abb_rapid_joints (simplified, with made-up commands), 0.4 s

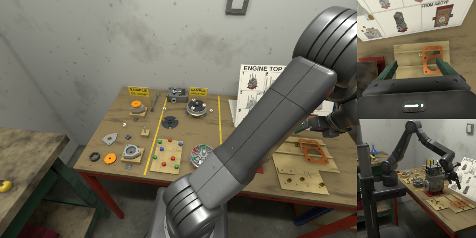R joints 52 44 72 25 52 113, 449 -467 965, 41 1 -91, 3 -100 0, 105. Torso joints 474. Base. Head 9 46. Camera -89 10 1517, 69 11 -72, 15 -99 0
MoveAbsJ [51.5,44.1,72.2,24.7,51.5,113.5], v10, fine, tool0;
g_MoveTo 105.2;
Set_torso [474.3];
Set_base [0.0,0.0,0.0];
Set_head [8.7,45.8];

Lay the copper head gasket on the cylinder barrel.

MoveAbsJ [59.0,54.5,66.1,37.0,49.1,97.1], v300, fine, tool0;
g_MoveTo 104.8;
Set_head [8.5,45.7];
